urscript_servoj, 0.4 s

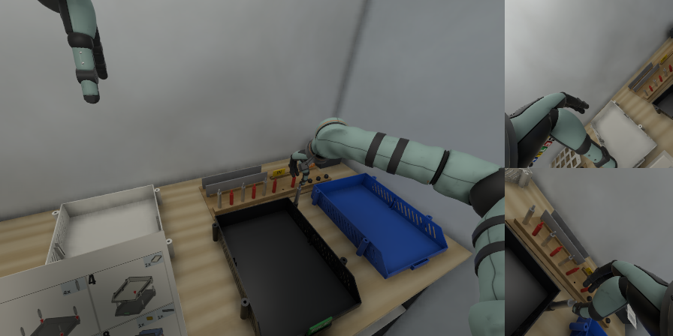R joints 66 86 -57 95 88 -68 50, 573 -429 157, -2 -13 -99, 100 -2 -1, 29, tips 13 19 105, 18 61 105, 4 60 105. L joints 146 44 -88 83 138 -106 103, 467 -3 479, 0 0 -100, -100 0 0, 81, tips 13 10 103, 18 -89 104, 3 -90 105. Torso joints 228. Base. Head -26 26. Camera 153 -43 551, 73 -39 -56, -44 -90 6
servoj([1.1472, 1.4970, -0.9935, 1.6494, 1.5405, -1.1807, 0.8704]) # right
rq_move(162) # right
set_thumb([0.013, 0.019, 0.105]) # right
set_index([0.018, 0.061, 0.105]) # right
set_middle([0.004, 0.060, 0.105]) # right
servoj([2.5444, 0.7754, -1.5310, 1.4484, 2.4041, -1.8512, 1.7922]) # left
rq_move(0) # left
set_thumb([0.013, 0.010, 0.103]) # left
set_index([0.018, -0.089, 0.104]) # left
set_middle([0.003, -0.090, 0.105]) # left
set_torso([0.228])
set_base([0.000, 0.000, 0.0000])
set_head([-0.4566, 0.4613])

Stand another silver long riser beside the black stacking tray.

servoj([1.2783, 1.2702, -1.0277, 1.3904, 1.5459, -1.1952, 0.6220]) # right
set_thumb([0.013, 0.018, 0.105]) # right
servoj([2.5474, 0.7745, -1.5308, 1.4453, 2.4067, -1.8539, 1.7920]) # left
set_torso([0.227])
set_base([0.000, 0.000, -0.0001])
